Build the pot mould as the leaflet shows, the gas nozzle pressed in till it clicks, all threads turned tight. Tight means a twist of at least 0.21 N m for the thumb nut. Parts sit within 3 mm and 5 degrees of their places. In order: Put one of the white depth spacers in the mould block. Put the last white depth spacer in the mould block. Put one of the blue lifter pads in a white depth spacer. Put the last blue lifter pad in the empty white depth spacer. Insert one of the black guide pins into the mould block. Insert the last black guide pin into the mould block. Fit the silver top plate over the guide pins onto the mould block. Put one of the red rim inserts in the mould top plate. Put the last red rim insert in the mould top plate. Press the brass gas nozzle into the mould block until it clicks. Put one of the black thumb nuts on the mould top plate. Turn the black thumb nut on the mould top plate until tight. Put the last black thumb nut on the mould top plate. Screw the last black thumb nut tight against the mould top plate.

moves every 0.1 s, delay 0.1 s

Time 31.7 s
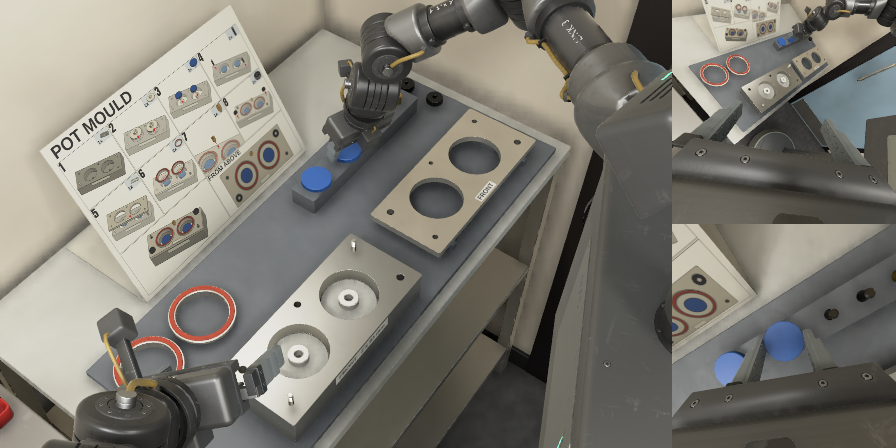C551 R501780524480594528583501556052e564677501 L468691364524566572595468499110e455665256

R500474499
R500464498500498500500
R500459494500494500500
R497459481500490500500
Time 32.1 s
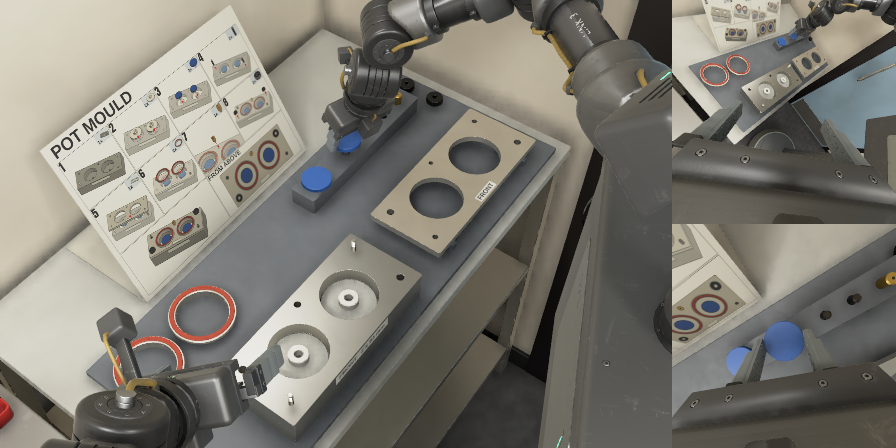C551 R501771523479594528582501557052e568673502 L468691364524566571595468499110e455665256

R494465466500488499500
R491477454501488499500e496489501
R489488447500488500500e489492500
R489496444500489500500
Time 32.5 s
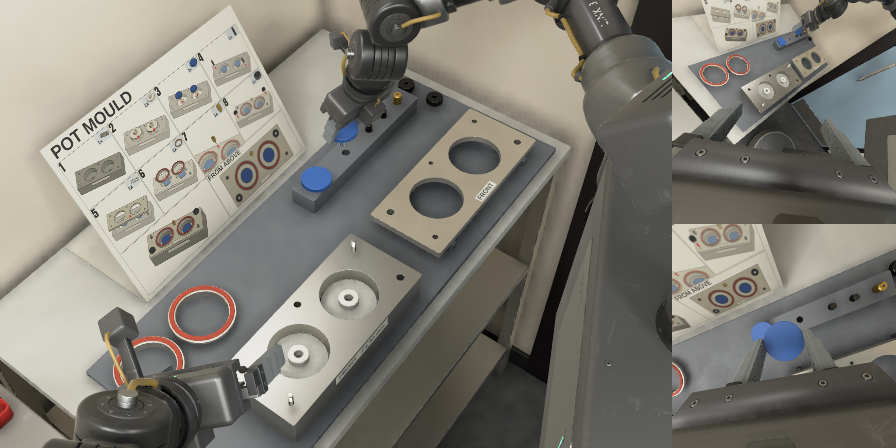C551 R499757510475594525572500570052e571667502 L468691364524566571595468499110e455665256

R491500444500489499500
R490500444499489500500
R491501445499490500500
R491501445500490500500e464498490
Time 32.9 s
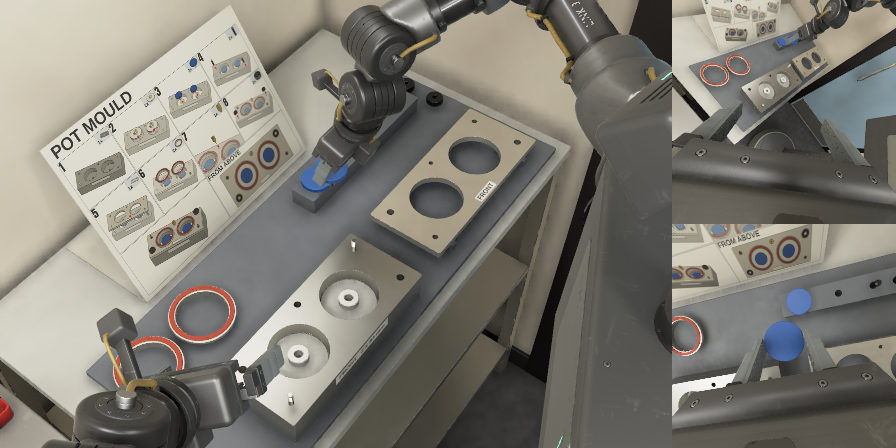C551 R494756487472594521559500581052e562667501 L468691364524566572595468499110e455665256

R490500443500489500500e459497488
R490499443500489500500e456497484
R491500444499490499500
R490500445499490500500
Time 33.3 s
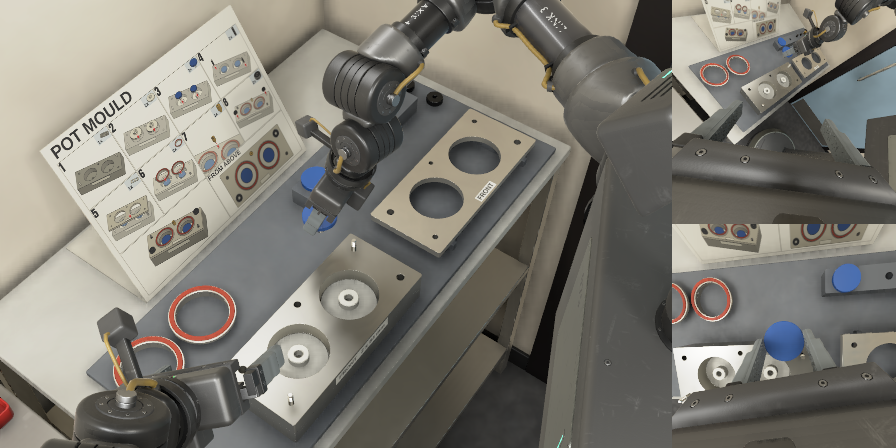C551 R490756462469593517546500589052e545666496 L468691364524566571595468499110e455665256

R491500445500490500500
R491500444500490500500
R491502444500489500500e452501464
R491511448500488500500e460508464
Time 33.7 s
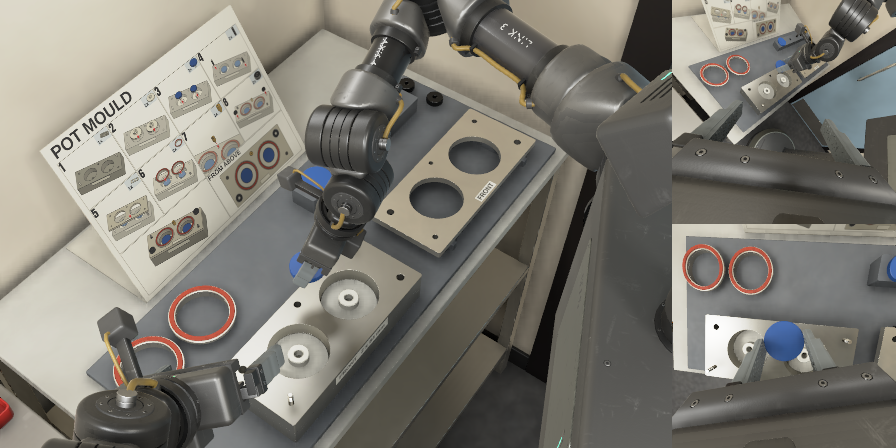C551 R485756439467594511532500595052e524667484 L468691365524566571595468499110e455665256

R492520453500488500500e467517468
R495525470500490500500
R499525486499492500500
R501516496499495500500
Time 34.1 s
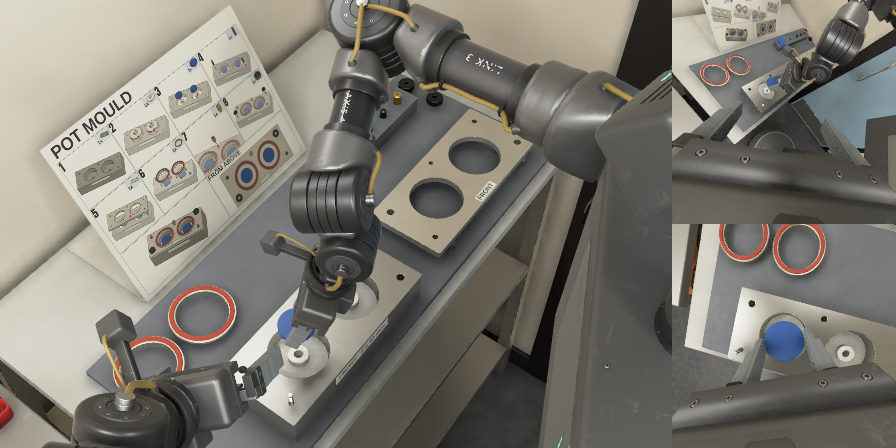C551 R482763420466594506516499599052e510673471 L468691364524566572595468499110e455665256

hold
hold
hold
hold
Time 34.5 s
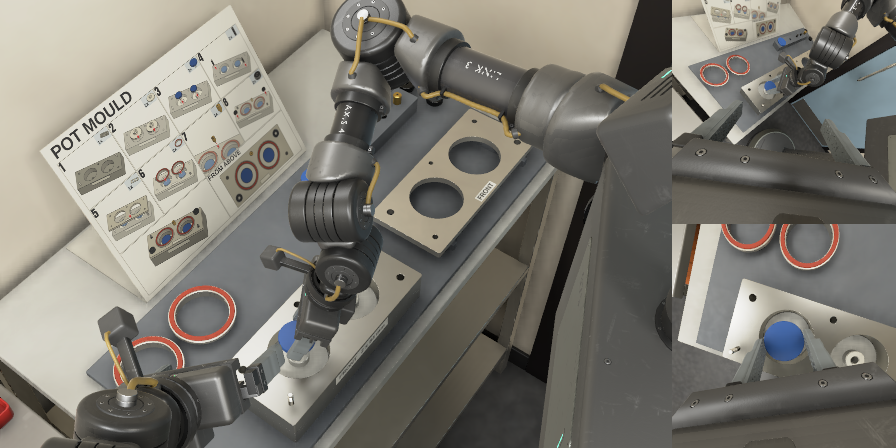C551 R482767419465594504512500599052e511677472 L468691365524566571595468499110e455665256

hold
R500501501
R500503501
R501505501
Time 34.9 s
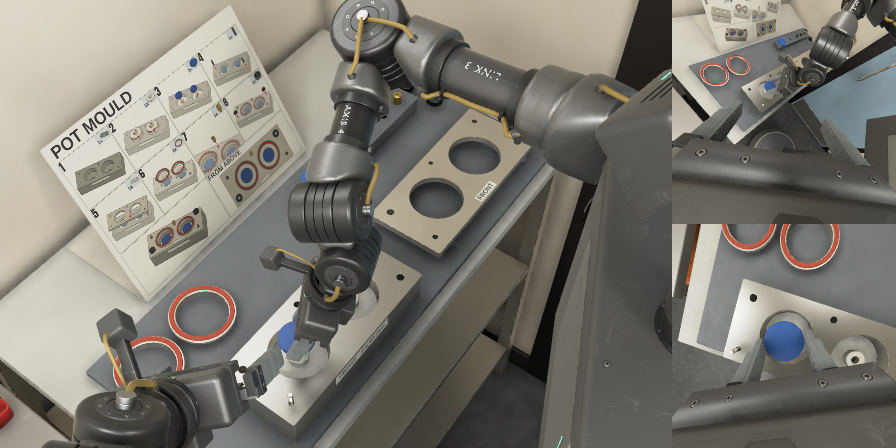C551 R482767419465594504512500599052e511677472 L468691364524566572595468499110e455665256

R501506500
R500506500
R500505500
R500505501
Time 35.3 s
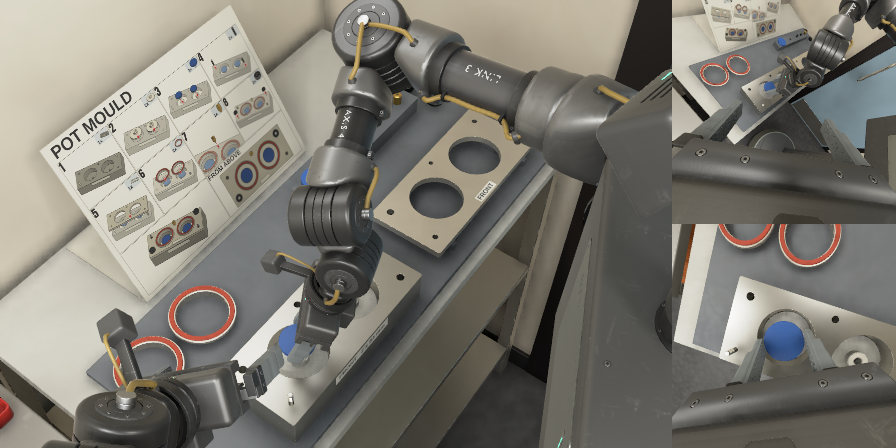C551 R482770419465594504512500599052e512679472 L468691364524566572595468499110e455665256

R500505500
R500505500
R500505500
R500506500
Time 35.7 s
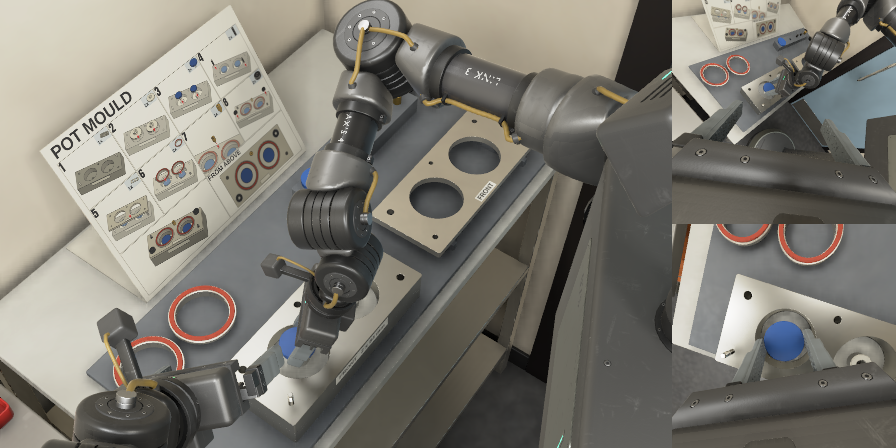C551 R482772419465594504512500599052e512681472 L468691364524566572595468499110e455665256

R501506500
R501506500
R500505500
R500505500
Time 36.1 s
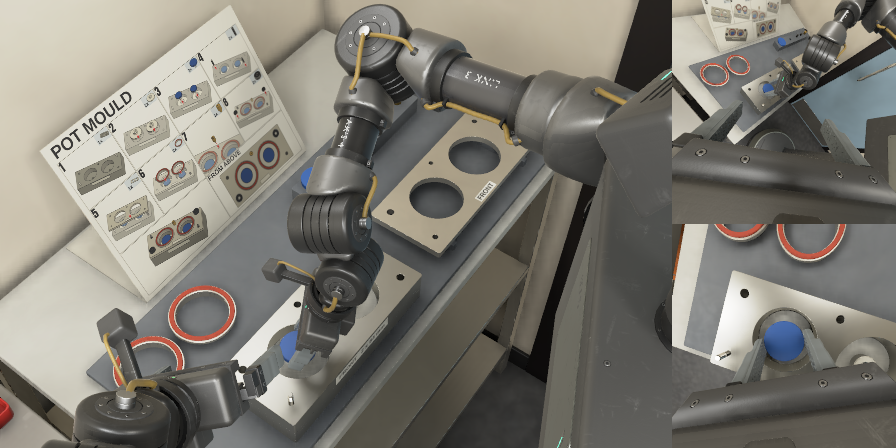C551 R482775419465594504512500599052e513683472 L468691364524566572595468499110e455665256

R500505500
R500506500
R500505500
R500503500
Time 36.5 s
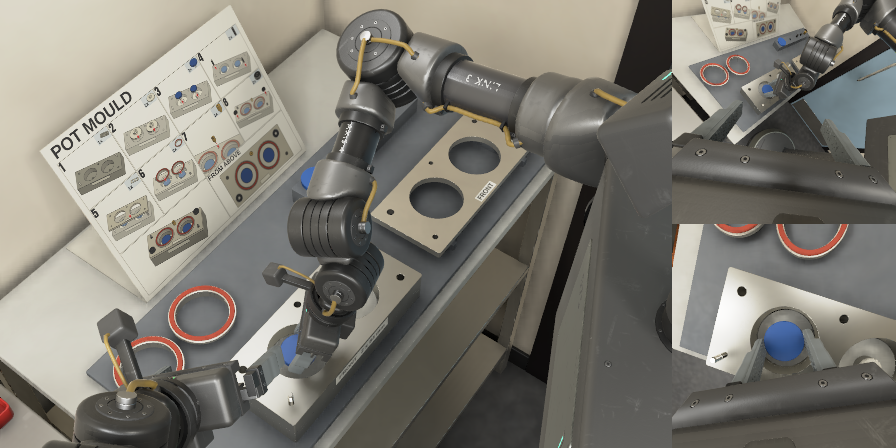C551 R482777419465594504512500599052e513685472 L468691364524566572595468499110e455665256

R500500500
hold
hold
hold
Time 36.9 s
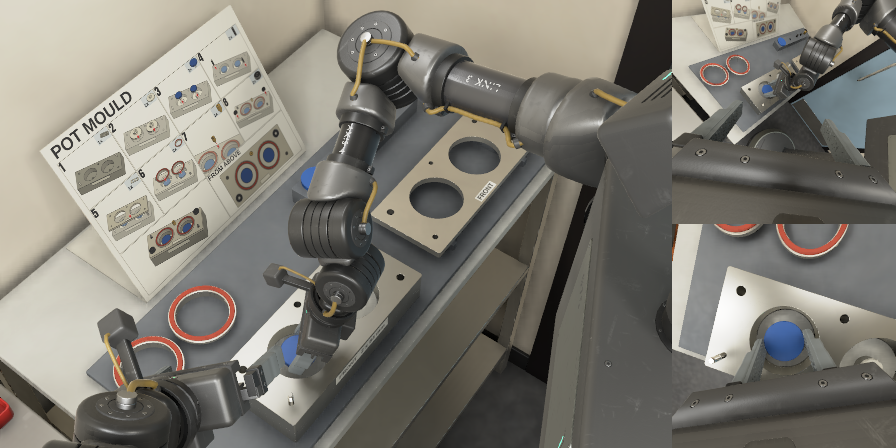C551 R482777419465594504512500599052e514685472 L468691364524566572595468499110e455665256

hold
hold
R500500500500500500510
hold
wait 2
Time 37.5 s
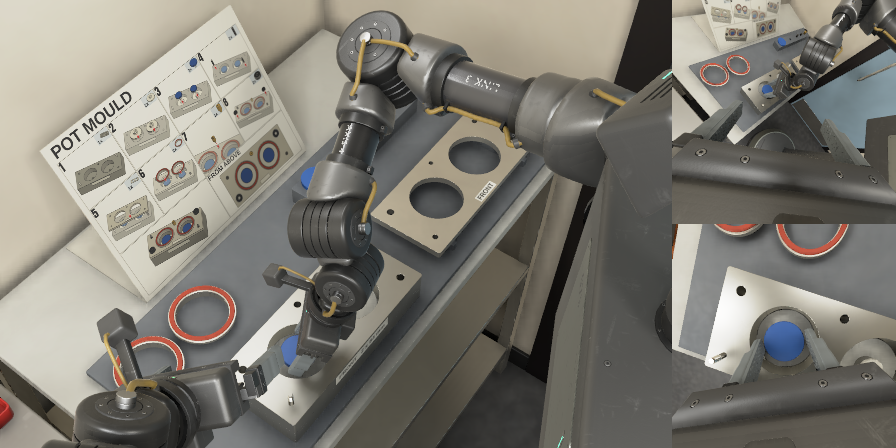C551 R482777419465594504512500599062e513685472 L468691364524566572595468499110e455665256

R500495500
R500484500500501500500
R501474506500504500500
R502469520500509500500
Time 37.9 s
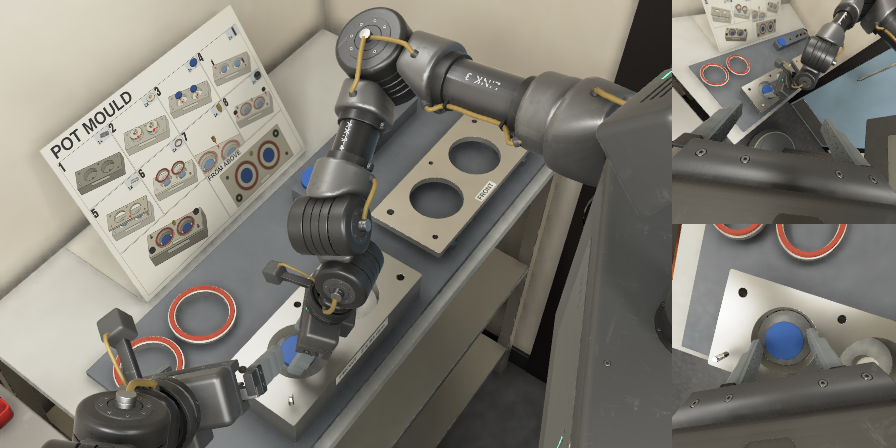C551 R482775419465594504512500599062e513683472 L468691364524566572595468499110e455665256

R504472535500513500500
R506483547501513500500
R507493554501512500503
R507498557500512500500e543493534
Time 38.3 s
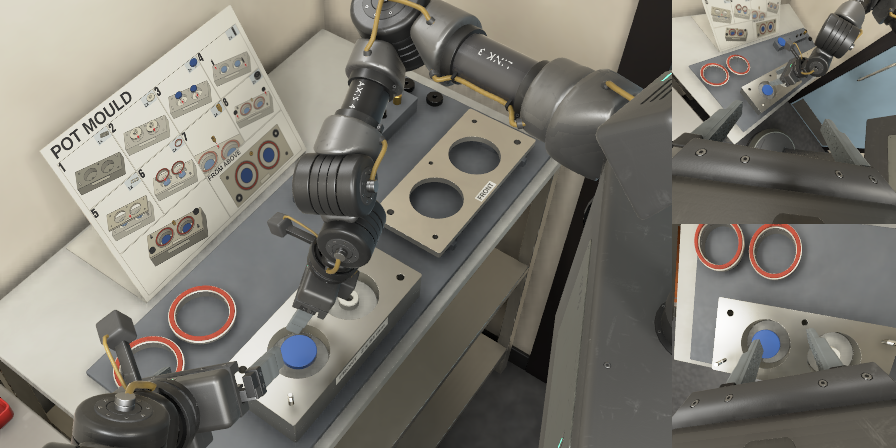C551 R484764432466594510528500596062e519674480 L468691364524566572595468498110e455665256

R507500556500512500500e543495529
R507500555500511500500e543496525
R507500554500511500500e541496522
R507499555500512500500
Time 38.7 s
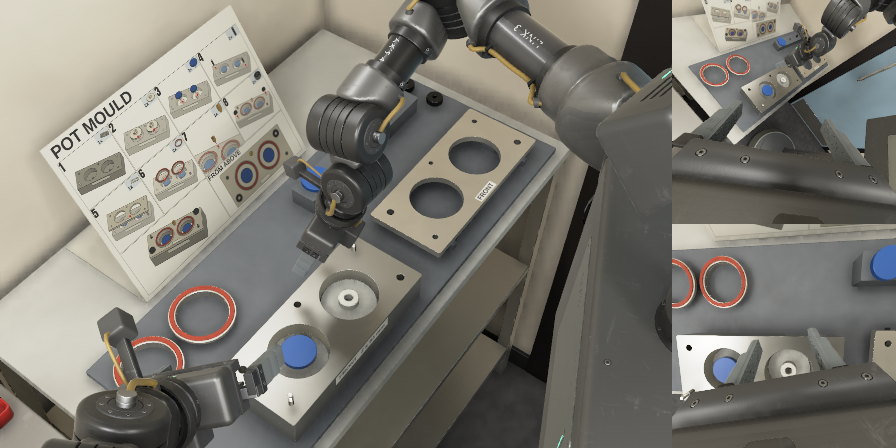C551 R487763456469594515544500590065e538672493 L468691364524566572595468499110e455665256

R507500555500512500500
R507500555500511500500
R507501555500511500500
R506501554501510500500
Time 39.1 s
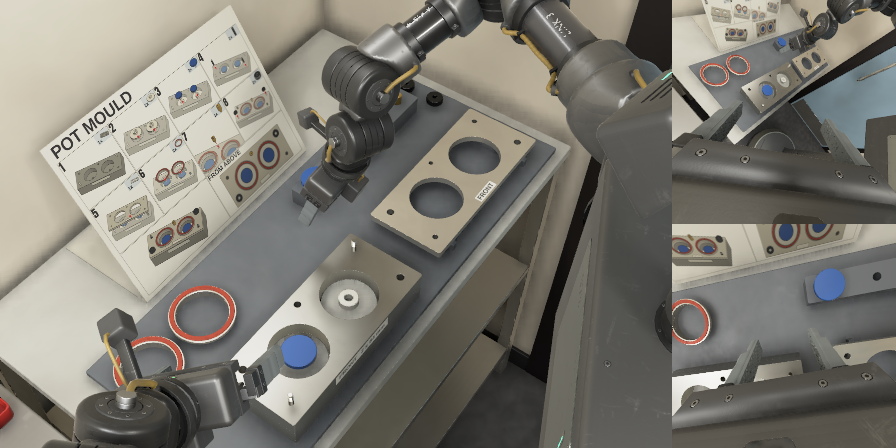C551 R490763480472594520559500581065e554671499 L468691364524566572595468499110e455665256

R504503549501510500500e514499503
R500507537500510500500e503498501
R497507524500508500500e497502499
R498504511501504500500e498502500
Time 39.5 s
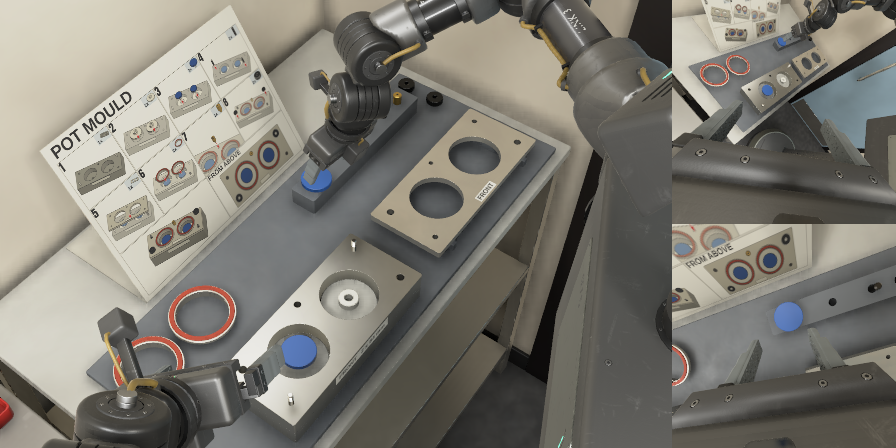C551 R492765500475594524570500571065e561671500 L468691364524566572595468499110e455665256

hold
hold
hold
hold
